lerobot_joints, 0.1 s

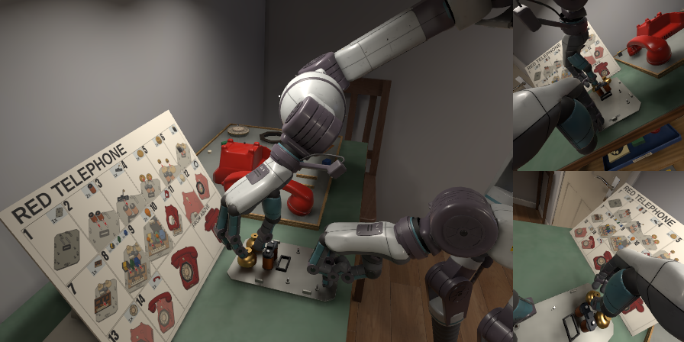R joints 67 29 -69 99 21 -76 64, 740 -21 61, 5 -2 -100, 100 1 5, 17, tips 21 36 153, 33 73 154, 9 75 154. L joints 33 40 -40 114 32 -45 12, 620 83 25, 21 -17 -96, -77 58 -27, 0, tips 30 -54 100, 26 -60 154, 8 -54 93. Torso joints 523. Base. Camera 924 523 503, -31 -84 -44, -94 34 1
{"right_j1.pos": 67.1, "right_j2.pos": 29.2, "right_j3.pos": -69.5, "right_j4.pos": 98.7, "right_j5.pos": 20.6, "right_j6.pos": -76.1, "right_j7.pos": 64.3, "right_grip.pos": 14, "right_thumb_x.pos": 20.6, "right_thumb_y.pos": 36.3, "right_thumb_z.pos": 152.9, "right_index_x.pos": 33.0, "right_index_y.pos": 72.6, "right_index_z.pos": 153.8, "right_middle_x.pos": 8.9, "right_middle_y.pos": 75.1, "right_middle_z.pos": 154.1, "left_j1.pos": 32.8, "left_j2.pos": 40.2, "left_j3.pos": -39.9, "left_j4.pos": 113.7, "left_j5.pos": 32.2, "left_j6.pos": -45.3, "left_j7.pos": 12.1, "left_grip.pos": 0, "left_thumb_x.pos": 29.6, "left_thumb_y.pos": -54.3, "left_thumb_z.pos": 99.8, "left_index_x.pos": 25.8, "left_index_y.pos": -59.8, "left_index_z.pos": 153.6, "left_middle_x.pos": 8.4, "left_middle_y.pos": -54.0, "left_middle_z.pos": 93.3, "t1.pos": 523.3, "forward.pos": 0.0, "left.pos": 0.0, "turn_left.pos": 0.0}

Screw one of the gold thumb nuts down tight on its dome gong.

{"right_j1.pos": 70.0, "right_j2.pos": 34.2, "right_j3.pos": -72.0, "right_j4.pos": 97.7, "right_j5.pos": 34.7, "right_j6.pos": -58.3, "right_j7.pos": 43.0, "right_grip.pos": 16, "right_thumb_x.pos": 21.5, "right_thumb_y.pos": 37.6, "right_thumb_z.pos": 152.9, "right_index_x.pos": 33.0, "right_index_y.pos": 77.3, "right_index_z.pos": 154.3, "right_middle_x.pos": 8.9, "right_middle_y.pos": 77.5, "right_middle_z.pos": 153.8, "left_j1.pos": 32.8, "left_j2.pos": 39.9, "left_j3.pos": -40.2, "left_j4.pos": 113.0, "left_j5.pos": 32.0, "left_j6.pos": -45.4, "left_j7.pos": 11.9, "left_grip.pos": 0, "left_thumb_x.pos": 29.6, "left_thumb_y.pos": -55.1, "left_thumb_z.pos": 100.1, "left_index_x.pos": 25.8, "left_index_y.pos": -58.8, "left_index_z.pos": 153.6, "left_middle_x.pos": 8.3, "left_middle_y.pos": -54.0, "left_middle_z.pos": 93.2, "t1.pos": 522.8, "forward.pos": 0.0, "left.pos": 0.3, "turn_left.pos": 0.0}
